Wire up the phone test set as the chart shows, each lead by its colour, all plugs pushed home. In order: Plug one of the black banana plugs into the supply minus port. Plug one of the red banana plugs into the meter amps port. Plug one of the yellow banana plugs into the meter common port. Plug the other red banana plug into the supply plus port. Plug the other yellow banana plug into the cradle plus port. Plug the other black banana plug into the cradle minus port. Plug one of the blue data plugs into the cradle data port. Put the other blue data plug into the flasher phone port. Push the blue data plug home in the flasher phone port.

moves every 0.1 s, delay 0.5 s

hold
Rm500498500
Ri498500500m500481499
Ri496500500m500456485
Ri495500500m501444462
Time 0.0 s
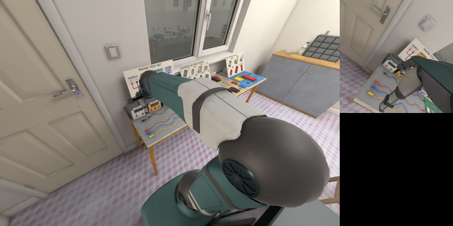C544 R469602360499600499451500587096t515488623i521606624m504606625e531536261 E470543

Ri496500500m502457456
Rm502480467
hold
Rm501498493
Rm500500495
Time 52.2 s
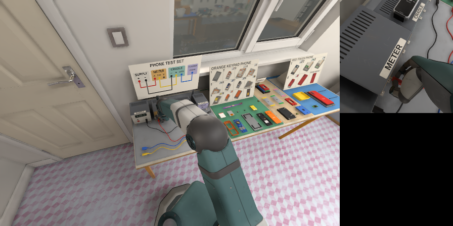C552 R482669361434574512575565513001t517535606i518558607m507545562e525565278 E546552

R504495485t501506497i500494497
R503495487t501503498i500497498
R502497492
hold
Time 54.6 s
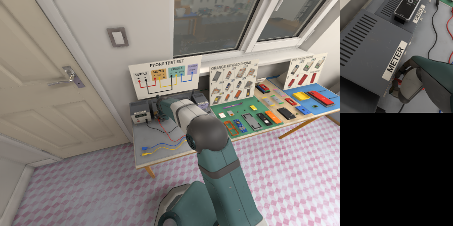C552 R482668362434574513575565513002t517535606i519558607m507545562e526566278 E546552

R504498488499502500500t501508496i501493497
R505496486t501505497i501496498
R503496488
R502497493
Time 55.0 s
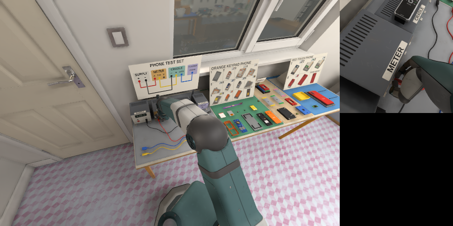C552 R482668362434574513575565513002t517535607i518558607m507545562e526566278 E546552

R501498497
hold
hold
R501496494500498500500
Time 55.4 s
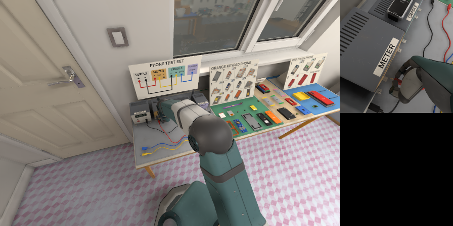C552 R483667357434574514575565511002t517535607i518558607m507545562e526563276 E546552

R501492487501497500500
R499491485502494500500
R497493486503490499500
R494497488504486499500
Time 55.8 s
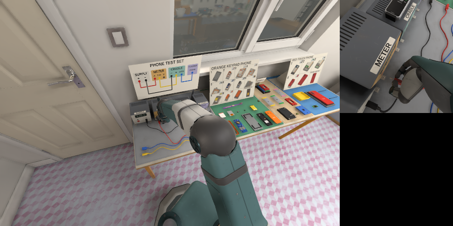C552 R484667356434574514575565511002t518535606i519558607m507545562e527561274 E546552

R491499489505484499500
R490500489506483499500
R490499489506483499500
R490500489506483498500
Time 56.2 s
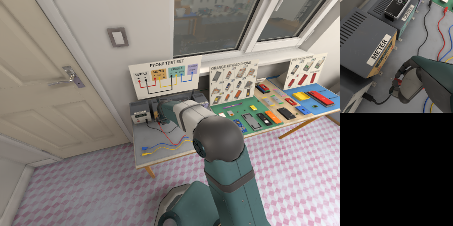C552 R483664351433574511574565518002t518535606i519558607m507545562e527557271 E546552

R489500490506482498500
R489500490507482498500
R489500489507483498500
R489500489507483498500
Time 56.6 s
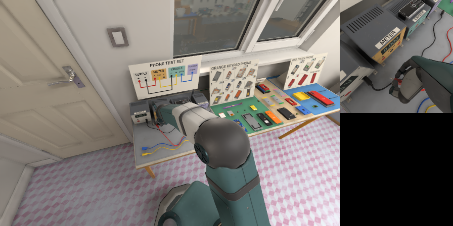C552 R479663345434575499567560543002t518535606i519558607m507545562e527554267 E546552

R489500489507483498500
R489500489507483497500
R488500489507483497500
R488500489507483497500
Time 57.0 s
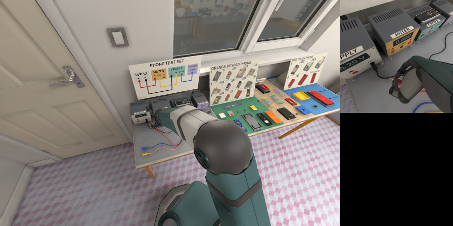C552 R475664341437577491556554563002t518535606i519558607m507545562e526553265 E546552

R489500489508483497500
R489500488508483497500
R488500488508484497500
R488500489508484497500
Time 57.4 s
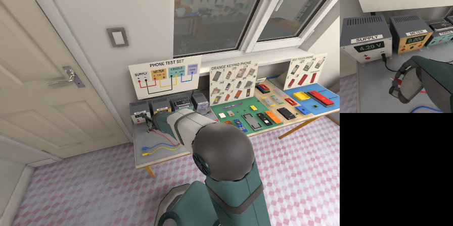C552 R471664336444581483540544581002t518535606i519558607m507545562e525551263 E546552

R488499489508484497500
R488500488508484496500
R489501488508484496500
R489504489508485497500
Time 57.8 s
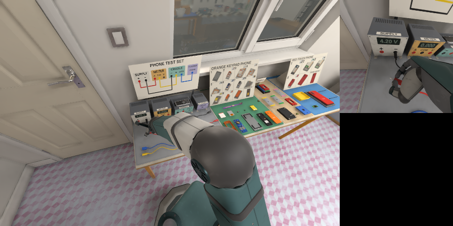C552 R466664332453586480519532593002t518535606i519558607m507545562e524551261 E546552

R491507490507487497500
R494515493505491498500
R496520495503495499500
R497519497
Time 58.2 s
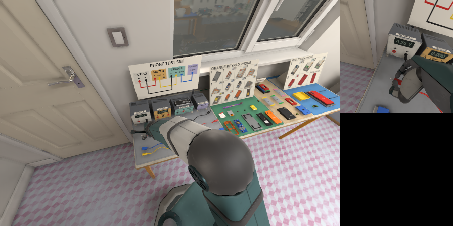C552 R462664327463591480497520598002t518535606i519558607m507545562e522550259 E546552

R499514499
R500507500
R500502500500500500500
hold
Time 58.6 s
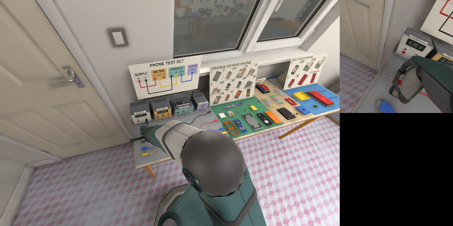C552 R459671324471594483480511597002t518535606i519558607m507545562e518552259 E546552

hold
Rt500504498i500498499
Rt500501500i500499500
Rt500499500i500501500
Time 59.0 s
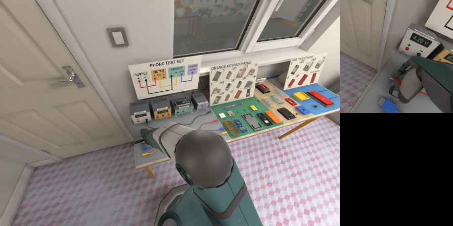C552 R458674323471594483480511597002t518535606i519558607m507545562e517554261 E546552

Rt500496502i500503500
Rt500494501i500505500
Rt500494499i499506500m500499505
Rt500496499m500498507
Rt500498499i499503500m500499508
R501499500m500500506
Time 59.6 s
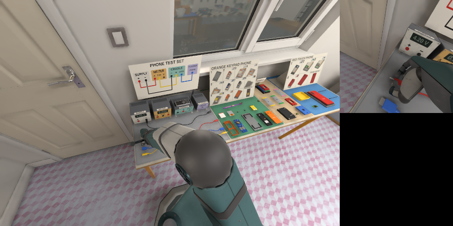C552 R458674323471594483480511597002t517535607i519559607m507545562e517554261 E546552

R501494500m500500505
R501488499
R505485496502500501500
R510484493504499502500
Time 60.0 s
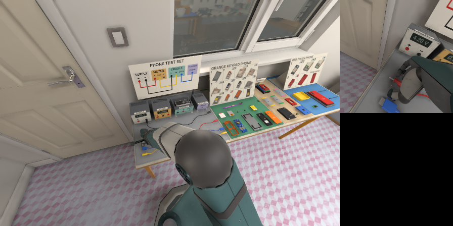C552 R458674323471594483480511597011t517528606i518565607m507544568e517554261 E546552

R514487490505499502500
R515492489505500503500
R513495491504500502500
R510496494503500501500
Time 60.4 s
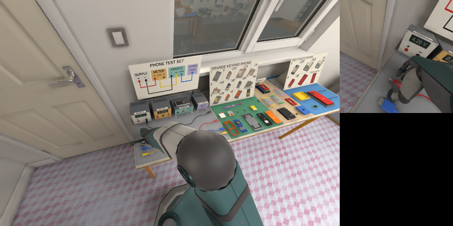C552 R459672323471594483480511597011t518528606i517566607m507543573e518553260 E546552

R505498496502500501500
hold
hold
hold
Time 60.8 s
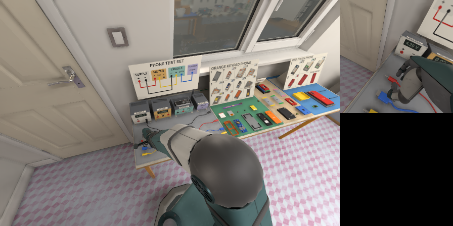C552 R464666320467594490479503598011t518528606i517566607m507543574e523547255 E546552

R496503504498501499500
R493507507496501499500
R490510510495502498500
R488511511494502498500
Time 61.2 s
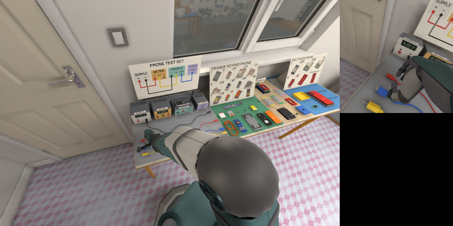C552 R466665318466594493479500598011t518528606i517566607m507543574e524546253 E546552

R490514509495502499500
R495516506497502499500
R498513503
R500509501
